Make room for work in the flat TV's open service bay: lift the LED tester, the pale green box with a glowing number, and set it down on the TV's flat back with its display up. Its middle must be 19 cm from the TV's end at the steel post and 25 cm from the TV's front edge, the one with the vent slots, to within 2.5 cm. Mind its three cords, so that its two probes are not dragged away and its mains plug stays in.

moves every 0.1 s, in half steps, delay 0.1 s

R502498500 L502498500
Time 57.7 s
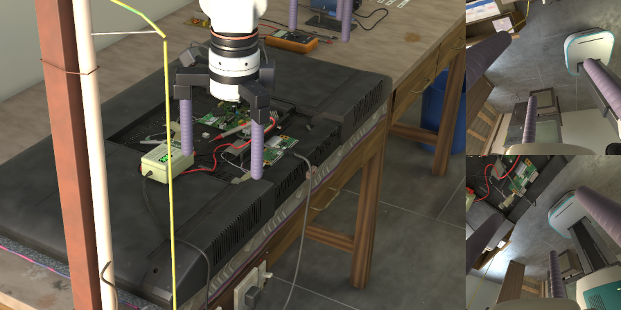C531 R548649616500600500552500585116e637546598 L502646489500600500552500585116e591545512

L507500509
L514504523
L519512546500502500500
L521520570500508500500e515502515
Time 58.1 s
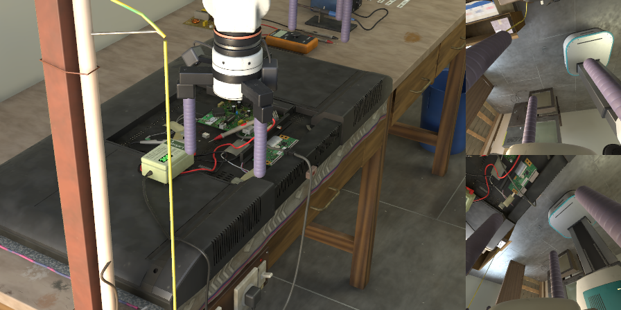C531 R548649616500600500552500585116e637546598 L504647494500600500552500585116e593546514

L513526589500514502500e508500503
L501528598500518502500e493498493
L491530599500522502500e478504496
L483530600502526502500e464508497
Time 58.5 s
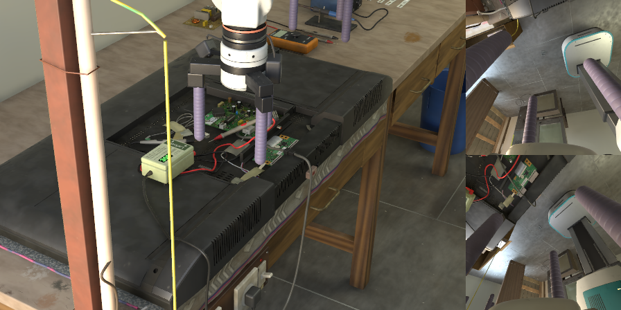C531 R548649616500600500552500585116e637546598 L505654515499600499563501577116e594546514

L477532599502526502500e454516506
L473532597502528502500e451524515
R504498500 L471534595502530502500e443526510
L467534596502530502500e439530514
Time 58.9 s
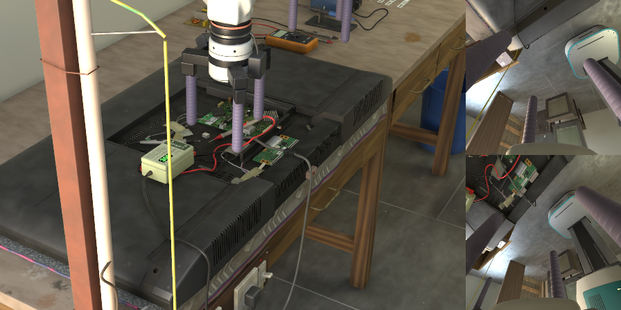C531 R548649616500600500552500585116e637546598 L499662537499600500579501562116e584550516

L465534594502530502500e442538526
L465536592500530504500
L464538590500530504500
L462540590502532502500
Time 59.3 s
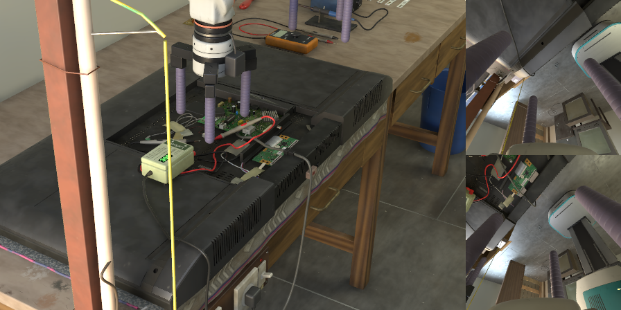C531 R548649616500600500552500585116e638546598 L491670557498600500591502542116e572559523

L462542588502530502500
L462544588502530504500
L462546588502530504500
L464550584502528504500
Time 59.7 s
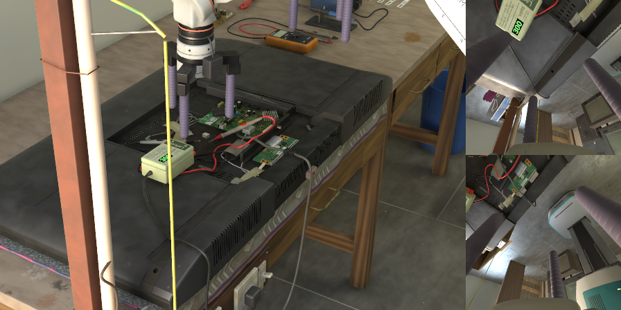C531 R548649616500600500552500585116e638546598 L482680577497600501598502520116e561574530

L467554577500526504500
L473556573500526504500
L479548558502522504500
L487536535502520504500
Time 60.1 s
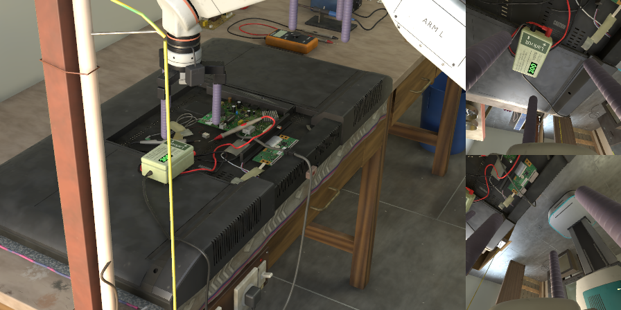C531 R548649616500600500552500585116e638546598 L476692593496600502600504502116e552592536

L494520517502516502500
hold
hold
L502498498
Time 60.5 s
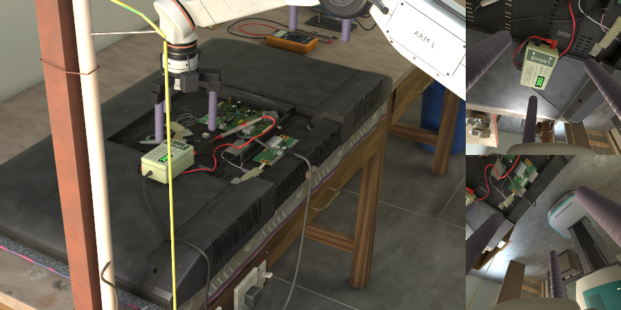C531 R548649616500600500552500585116e638546598 L475694596496600503600504495116e551596537

hold
L500508498
L500520498
L498536498498500502500
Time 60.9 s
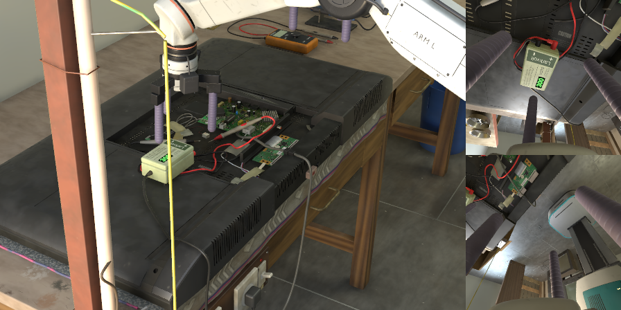C531 R548649616500600500552500585116e638546598 L474697596496600503600504495116e550597537

L496550498
L498554500
L500548498e493544509
L500536498e495538509
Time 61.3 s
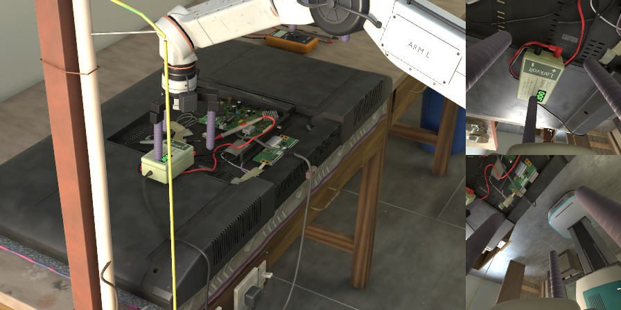C531 R548649616500600500552500585116e638546598 L473708596495600502600505495116e549605539

L502526500
L502514500
hold
hold
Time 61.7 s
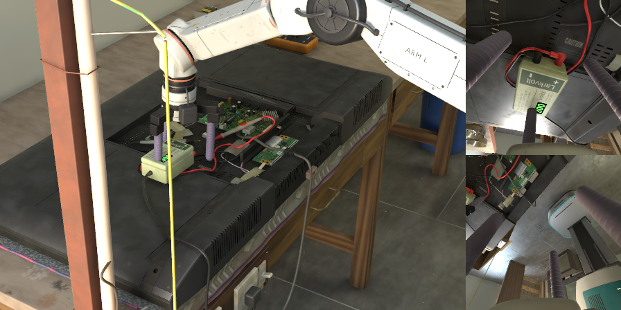C531 R548649616500600500552500585116e638546598 L473712596495600502600505495116e548608539

L502496498500500500460
L502498498500500500460
L502498498502500500460
L504498498502500500460
L504498498500500500460
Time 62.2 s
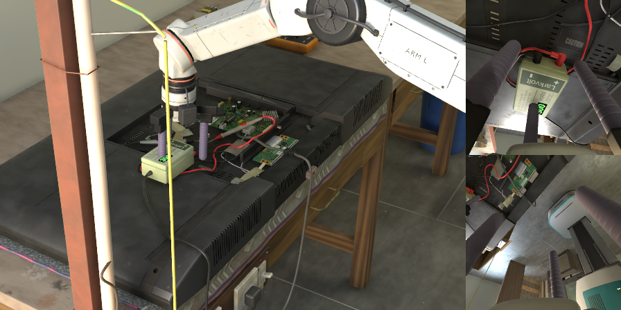C531 R548649616500600500552500585116e638546598 L473712596495600503600505495077e548608539

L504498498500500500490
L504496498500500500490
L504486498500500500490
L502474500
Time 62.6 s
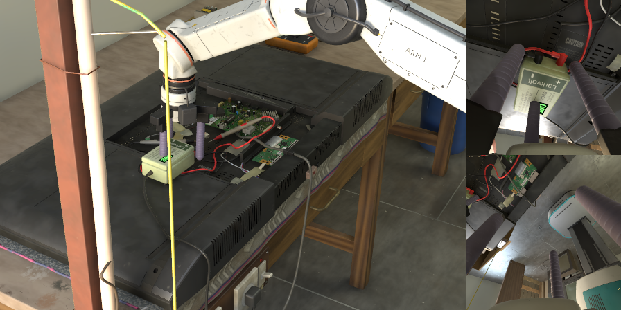C531 R548649616500600500552500585116e638546598 L473712596496600503600505495076e548607539

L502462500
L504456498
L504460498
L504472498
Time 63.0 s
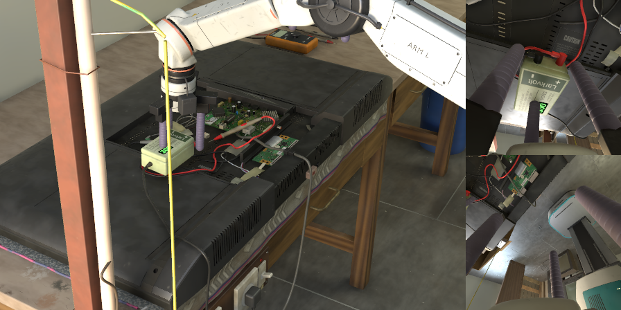C531 R548649616500600500552500585116e638546598 L473704596495600503600505495077e549602538

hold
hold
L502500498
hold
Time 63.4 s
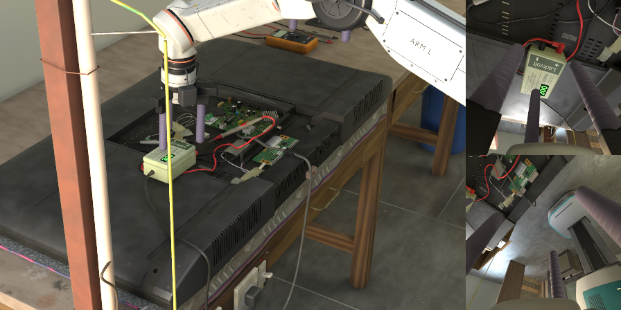C531 R548649616500600500552500585116e638546598 L473702596495600503600505495077e549602538

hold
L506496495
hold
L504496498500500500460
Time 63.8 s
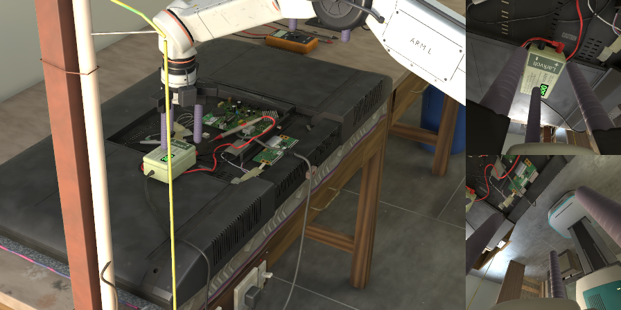C531 R548649616500600500552500585116e638546598 L474702596495600503600505495066e550601538

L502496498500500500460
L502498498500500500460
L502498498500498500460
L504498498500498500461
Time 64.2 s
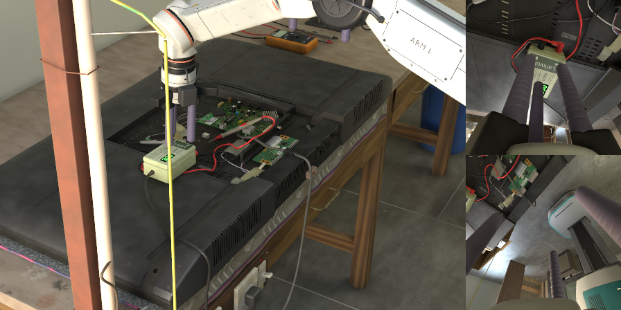C531 R548649616500600500552500585116e638546598 L473702596495600503600505495026e550601538

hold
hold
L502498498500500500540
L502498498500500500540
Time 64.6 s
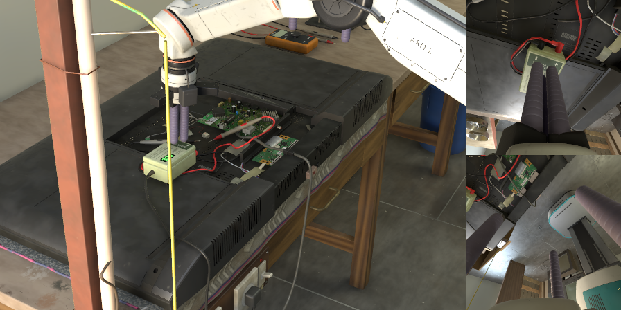C531 R548649616500600500552500585116e638546598 L474702596495600503600505496009e550601538

L504498498500500500540
L504498498500500500540
L502498498500500500540
L502498498500500500540
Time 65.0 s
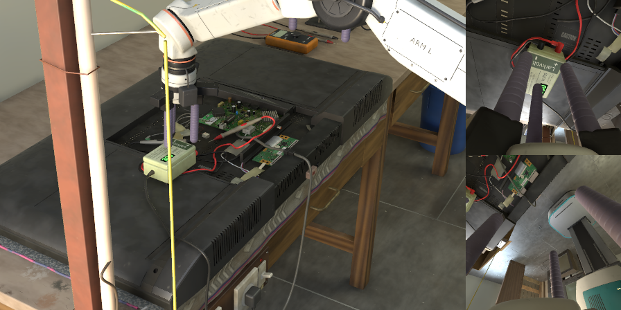C531 R548649616500600500552500585116e638546598 L474702596496600503600504496070e550601538

L502498498500500500540
L504498498500500500526
hold
hold
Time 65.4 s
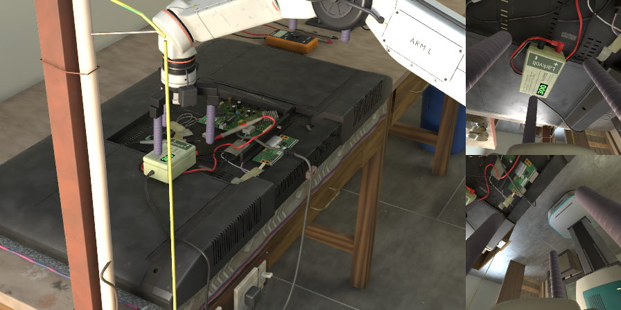C531 R548649616500600500552500585116e638546598 L474702596496600502600504496115e550601538

hold
L504504500
L506516501500502498500
L508528501
L506534499500502498500
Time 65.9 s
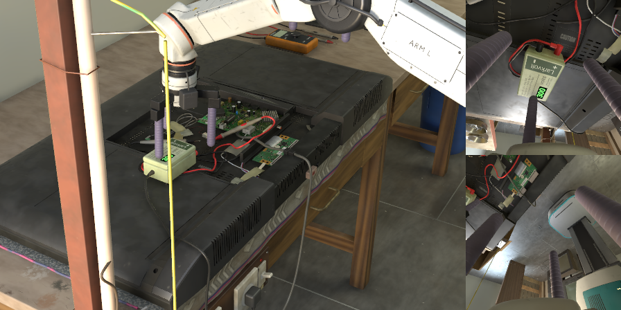C531 R548649616500600500552500585116e638546598 L474706596497600502600503495115e549604538

L504530500
L502526498
L500514498
hold
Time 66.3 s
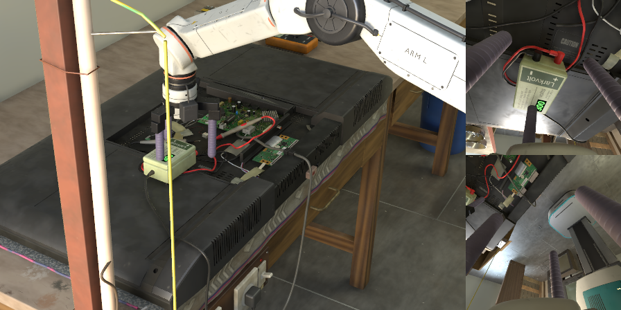C531 R548649616500600500552500585116e638546598 L474712596498600502600502494115e548608539

hold
L504496498500500502460
L504498498500500500460
L502498498500500500460
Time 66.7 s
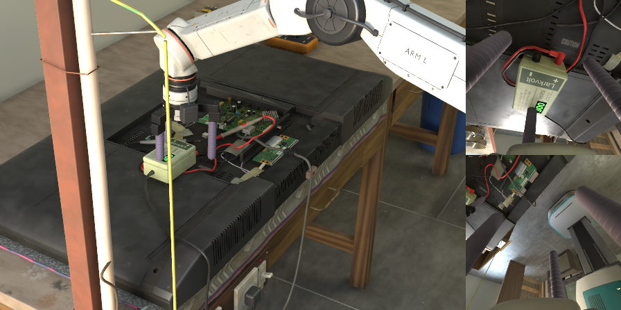C531 R548649616500600500552500585116e638546598 L475712596497600502600503494108e548608539

L502498498500500500460
L502496498500500500460
L504498500500500500490
L504496500500500500490
